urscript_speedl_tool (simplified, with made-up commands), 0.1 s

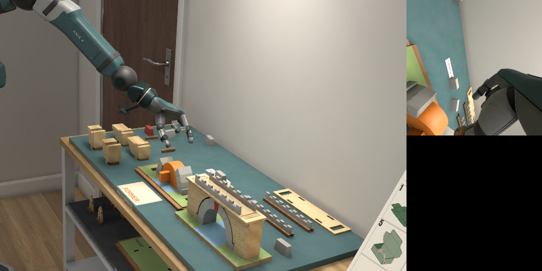R -28 587 1532, 38 73 -57, 85 -2 53, 38, tips 15 10 125, 15 84 126, 6 43 74. Base. Camera 732, 2 35 94, 100 -7 0

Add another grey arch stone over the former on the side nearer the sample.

speedl(in_tool([0.161, 0.097, -0.141, -0.10, 0.29, -0.02]), a=5)
rq_move(154)
set_thumb([0.000, 0.000, 0.000])
set_index([0.000, 0.000, 0.000])
set_middle([0.000, 0.000, 0.000])
set_base([0.000, 0.000, 0.00])
